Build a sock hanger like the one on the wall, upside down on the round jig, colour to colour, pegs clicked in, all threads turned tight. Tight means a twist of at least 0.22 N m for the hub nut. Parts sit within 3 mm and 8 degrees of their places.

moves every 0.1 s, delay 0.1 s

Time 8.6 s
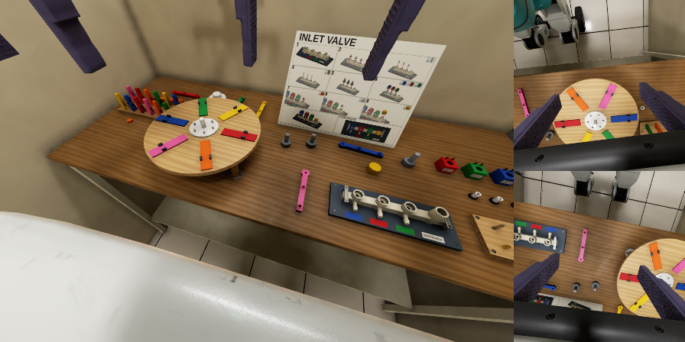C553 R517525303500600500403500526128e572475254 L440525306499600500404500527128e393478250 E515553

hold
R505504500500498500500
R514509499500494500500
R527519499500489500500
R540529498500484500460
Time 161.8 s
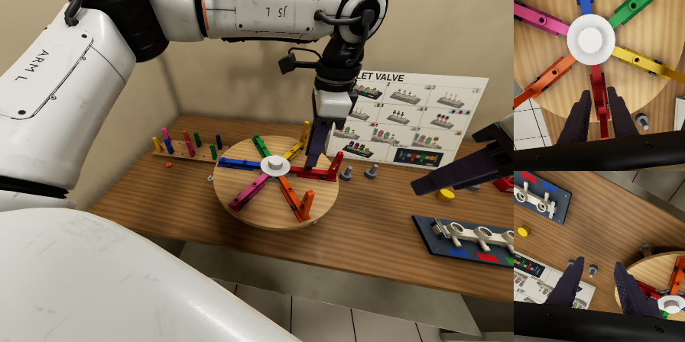C546 R576558292508593537401513490050e617498209 L536576328501600500518500598028e461507321 E528546

hold
L499501500
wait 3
L500490500
L500479500
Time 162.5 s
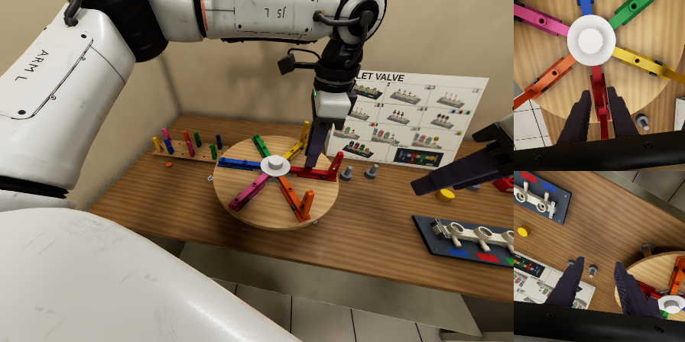C546 R576558292508593537401513490050e617498209 L536576328500600500518500598028e461507321 E528546

L499472499
L497471501500502501500
L484482504500507501500
L468496509500512502500
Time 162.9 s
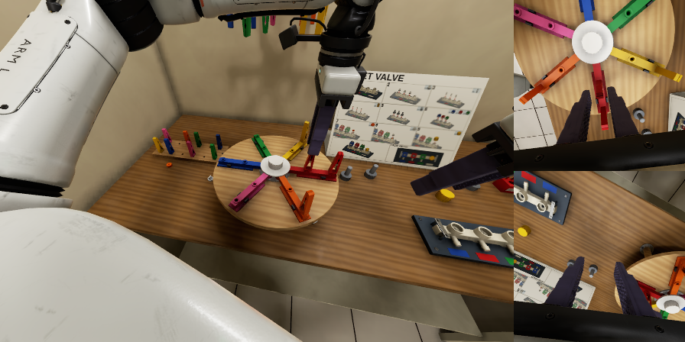C546 R576558293508593537401513490050e617498209 L535565328500600500519500598028e461503319 E528546

L452504514501517502500
L443507517501522502500
L438509518501524503500
L436509519501524503500e446513498
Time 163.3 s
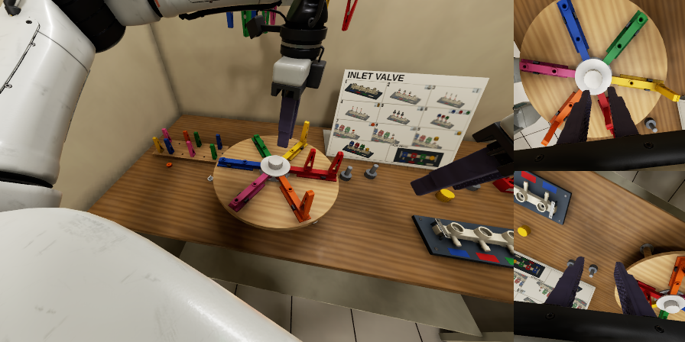C546 R576558292508593537401513490050e618498209 L516565334498600502544499590028e443505321 E528546

L437508521501524503500e447513493
L439508524502525503500
L441508528502525503500
L442508532502525503500
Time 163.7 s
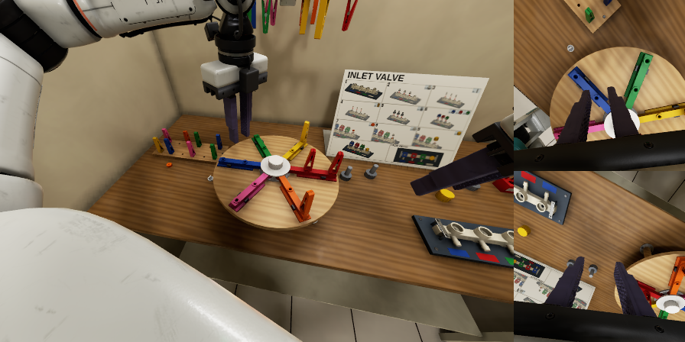C546 R576558292508593537401512490050e618498209 L488569343496600505574499568028e420512319 E528546

L444508535503525502500
L447508538503525502500
L449508541503525502500e476514487
L451509543503525501500e481511488
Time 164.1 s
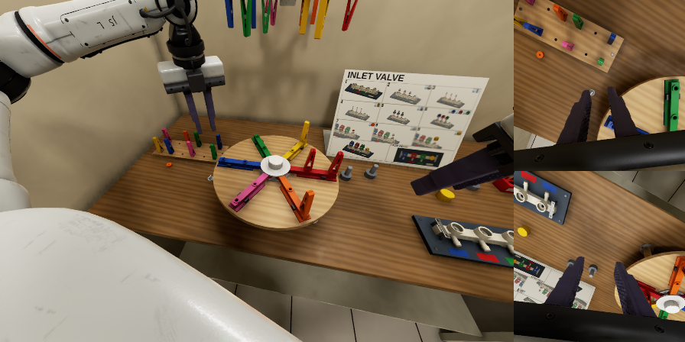C546 R576558293508593537401513490050e618498209 L463573358497599510593499536028e403521313 E528546

L452509545504525501500e486510491
L454512545504525501500e491510495
L461522543503521500500e498508501
L471532539503517500500
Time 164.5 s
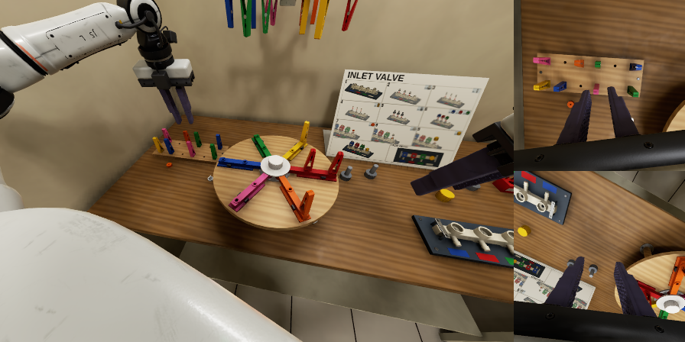C546 R576558293508593537401513490050e618498209 L442577377501599515600499498028e396526309 E528546

L484532528503510501500
L496525516
L502513507501501500500
L502504502
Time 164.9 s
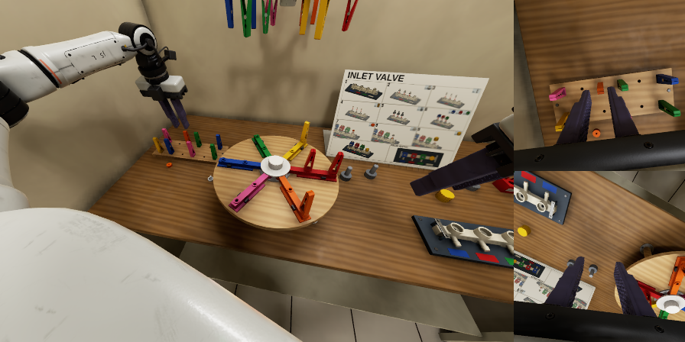C546 R576558292508593537401513490050e618498209 L433590389503599517598500482028e398529311 E528546

hold
hold
hold
hold
hold
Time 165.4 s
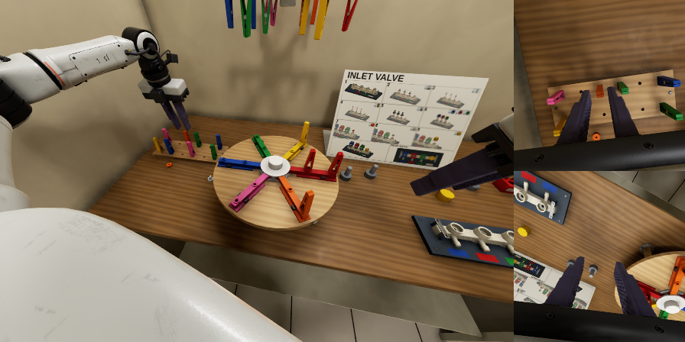C546 R576558292508593537401513490050e618498209 L433591390503598517598500482028e398530311 E528546

L501499501
hold
L501500500
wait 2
L500507500
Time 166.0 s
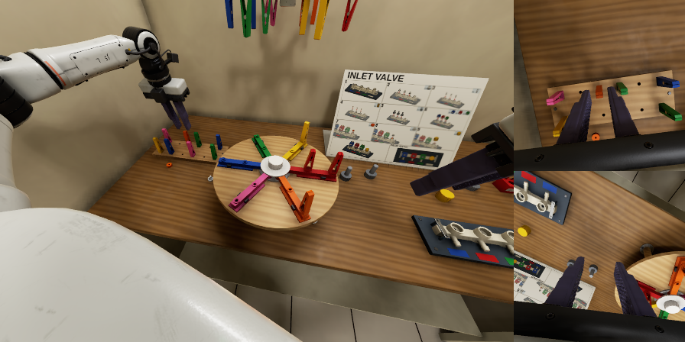C546 R576558292508593537401513490050e618498209 L434591390503598517598500482028e398530312 E528546

L500514500
L500519500
L500522500
L500520500
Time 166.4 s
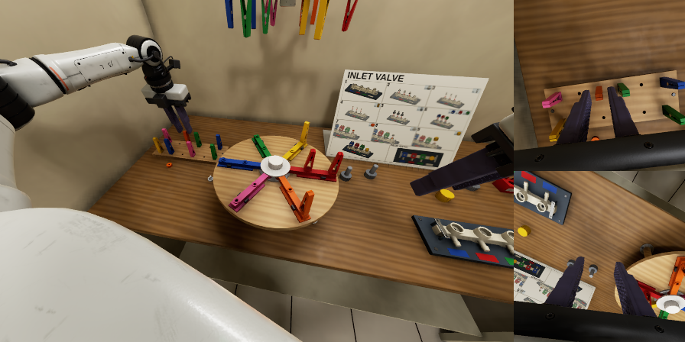C546 R576558292508593537401513490050e618498209 L434596390503599517598500482028e398531312 E528546

L500516500
L500508500
L500502500
hold
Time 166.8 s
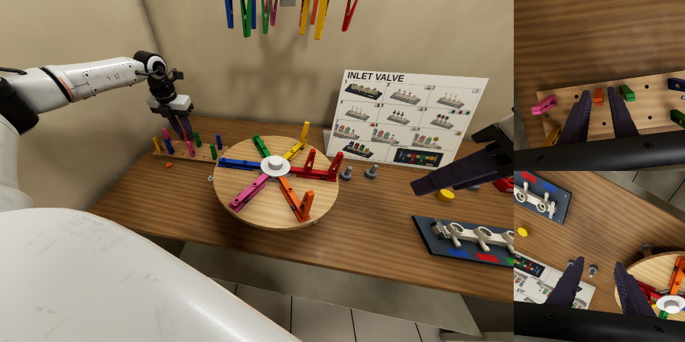C546 R576558292508593537401513490050e618498209 L434603390503599517598500482028e398533312 E528546

L500500500500499500472
hold
L500500500500500500500
hold
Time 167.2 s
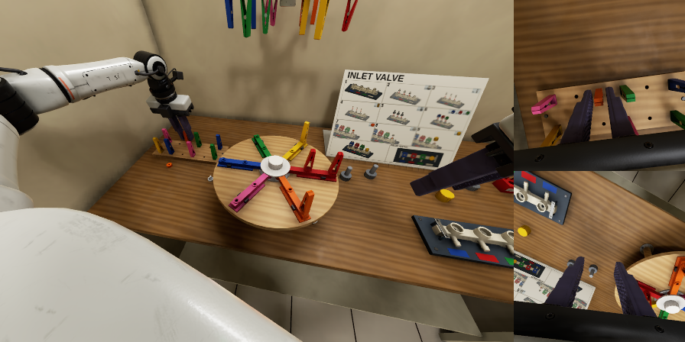C546 R576558292508593537401513490050e618498209 L434603390503598517598500482013e398533312 E528546

hold
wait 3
L500488500
L500474500
L501456498
